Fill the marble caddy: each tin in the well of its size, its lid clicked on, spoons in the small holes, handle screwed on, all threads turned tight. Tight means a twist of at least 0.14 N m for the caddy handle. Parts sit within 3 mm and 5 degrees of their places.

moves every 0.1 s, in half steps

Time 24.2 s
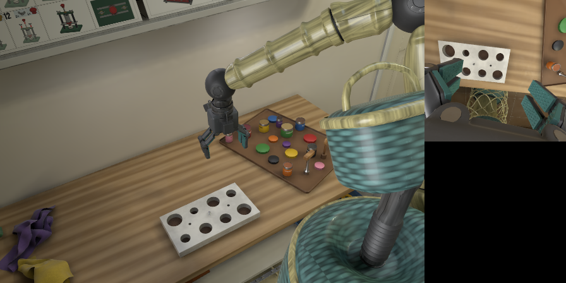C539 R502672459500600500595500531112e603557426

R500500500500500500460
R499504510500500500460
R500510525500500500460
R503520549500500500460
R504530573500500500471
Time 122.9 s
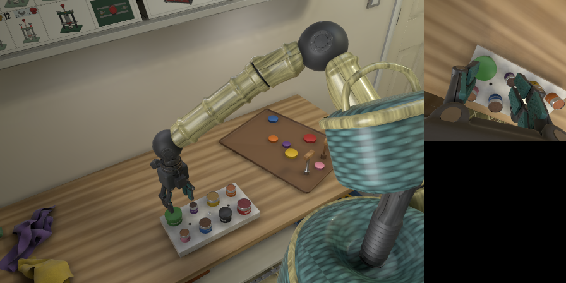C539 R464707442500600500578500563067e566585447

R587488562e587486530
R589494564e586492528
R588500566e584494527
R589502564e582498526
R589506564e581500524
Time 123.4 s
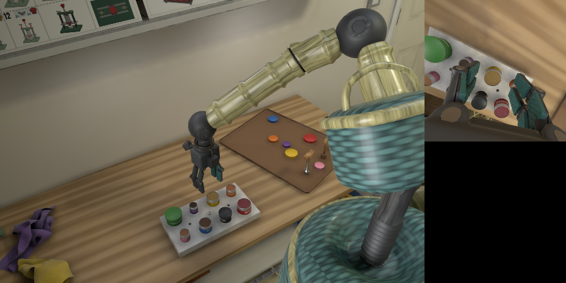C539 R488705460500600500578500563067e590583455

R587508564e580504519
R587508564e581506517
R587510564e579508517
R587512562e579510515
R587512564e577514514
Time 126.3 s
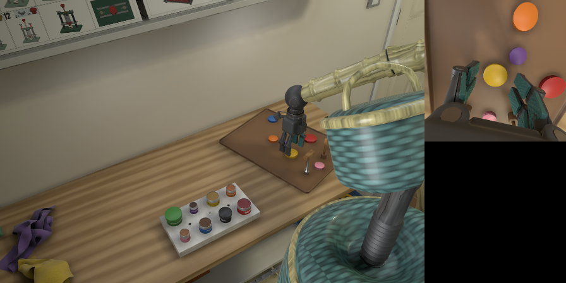C539 R570723518500600500578500563067e657603465

R500534500
R500536500
R500524500
R498510499
hold
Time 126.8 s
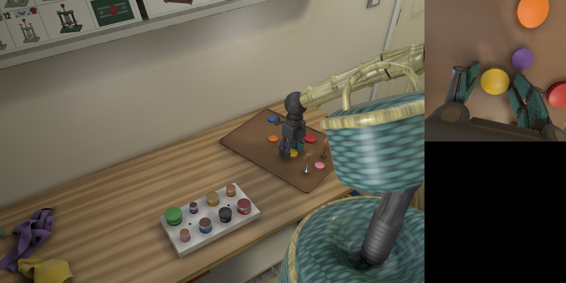C539 R570730518500600500578500563067e655605467

hold
R500500500500500500472
hold
hold
hold
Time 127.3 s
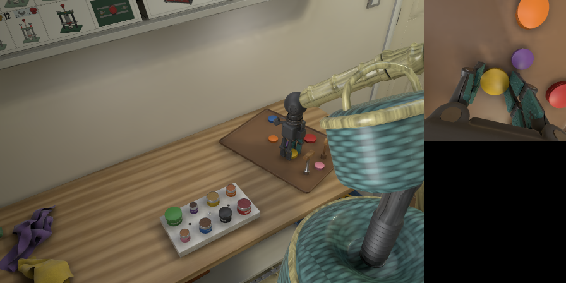C539 R570731518500600500578500563049e655605467

hold
hold
R501480498e513498494
R497458497
R483442486
R465438472
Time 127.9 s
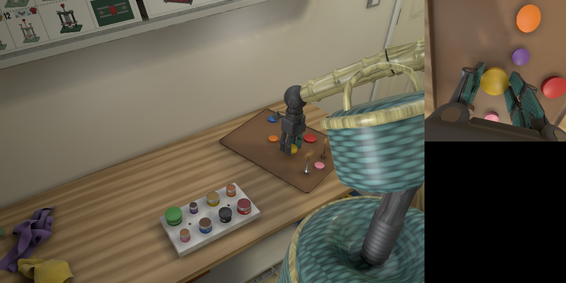C539 R567721516500600500578500563049e656602464

R441446454e473466487
R427458441e458470493
R420470436e447468495
R416476435e440470496
R415482433e435474498
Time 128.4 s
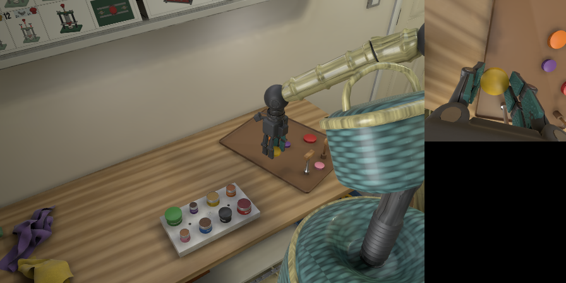C539 R546711500501600501578499563049e643592462

R415486433e434476498
R415490431e432478497
R417492431
R414492433
R415494433e425486493
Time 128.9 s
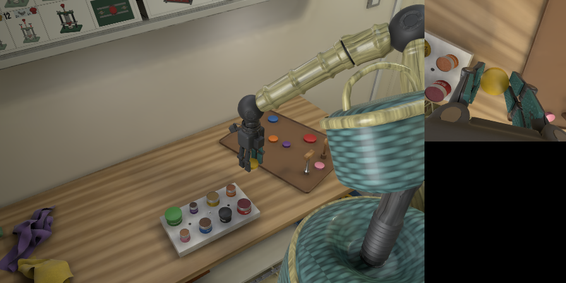C539 R523709481501600501578499563049e622585460

R415498433e426492495
R415500433497500501500e423492492
R415502433e418492488
R416504433e418496486
R420508434e421498485
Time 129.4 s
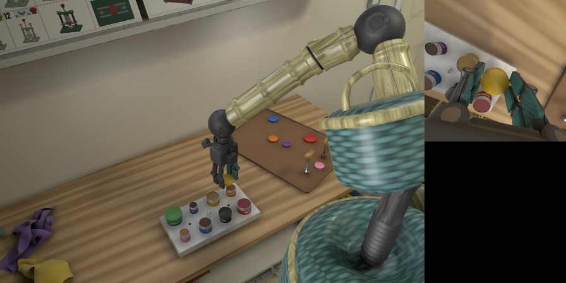C539 R499709462501600500578499563049e599583457

R427512441e425502484
R446512458e445504489
R468512475e468506496
R487508489
hold
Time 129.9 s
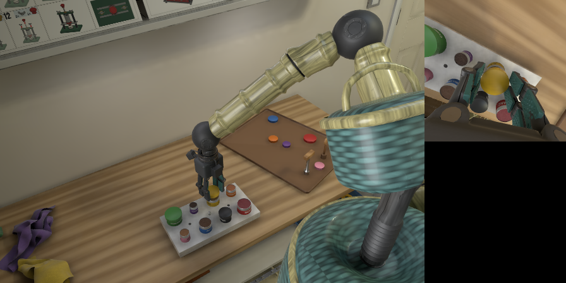C539 R488712454500600500578500563049e586584454

hold
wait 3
R502500501
hold
hold
hold
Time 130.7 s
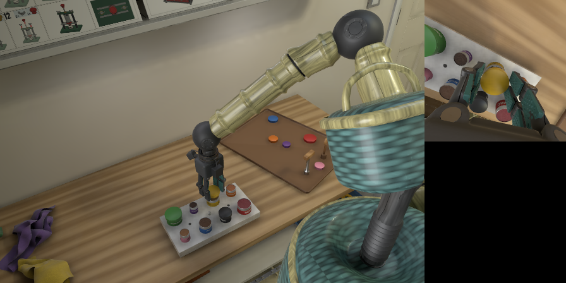C539 R489712454500600500578500563049e586584454

R500508500
R500518500
R500522500
R500520500
R501520498
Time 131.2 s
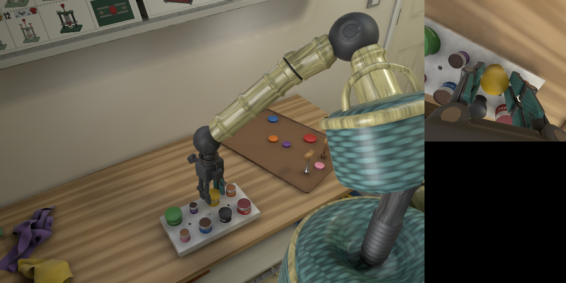C539 R489717454500600500578500563049e584585455

R501520498
R500518500
R500516500
R500516500
hold
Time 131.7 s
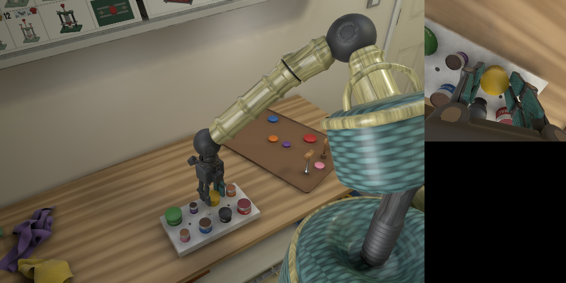C539 R489719454500600500578500563050e582586455

hold
hold
R500506500
R500502500500500500514e504504506
hold
hold
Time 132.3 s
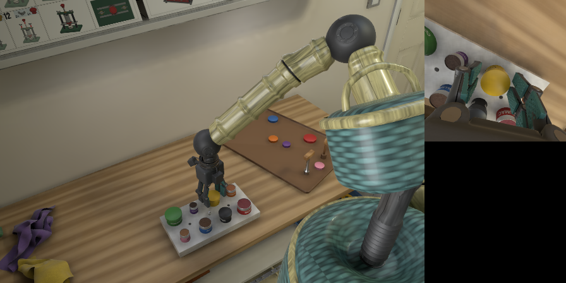C539 R489720454500600500578500563063e583587456

R500498500
R500494500
R500480500
R501462503500500500494
R510448514
